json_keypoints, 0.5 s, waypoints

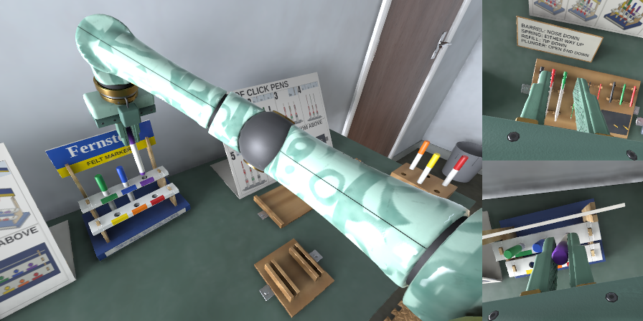R 702 -79 222, 33 4 -94, 12 -99 0, 13. L 416 443 242, 42 0 -91, 0 -100 0, 26. Base. Head -33 37. Camera 200 -48 482, 67 -44 -60, -55 -84 0
{"right": {"points": [662.9, -83.4, 335.0, 700.4, -62.3, 221.8, 704.4, -94.7, 221.8]}, "left": {"points": [365.6, 443.3, 351.2, 415.9, 420.1, 242.3, 415.9, 466.3, 242.3]}, "base": [0.0, 0.0, 0.000], "head": [-0.582, 0.639]}

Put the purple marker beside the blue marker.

{"right": {"points": [661.3, -85.0, 316.8, 699.5, -70.2, 203.6, 701.9, -90.1, 203.6]}, "left": {"points": [364.9, 442.6, 351.3, 415.5, 419.6, 242.4, 415.5, 465.7, 242.5]}, "head": [-0.580, 0.638]}
